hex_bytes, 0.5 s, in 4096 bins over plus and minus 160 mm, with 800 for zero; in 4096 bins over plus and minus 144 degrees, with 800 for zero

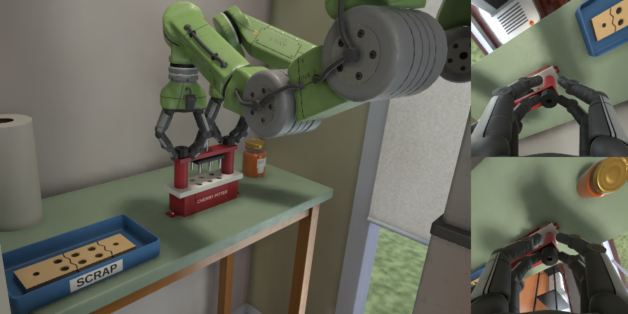R -4 282 961, 1 100 0, 96 -1 26, 20, tips 18 -19 145, 18 18 145, -18 21 147, -18 -21 146. L -97 282 824, 0 100 0, -96 0 -26, 22, tips 18 20 146, 18 -18 145, -18 -21 147, -18 21 146. Base. Camera 1246, 2 33 94, 100 -6 0

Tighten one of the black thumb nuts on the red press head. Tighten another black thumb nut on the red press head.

7A48B1802801801AE5FFF8008237F78007D87FA8007BB7E88008487E77A28AB80A7FA800AE4FFF8007DF7EC8008307E88008427DB8007C57E7800800800
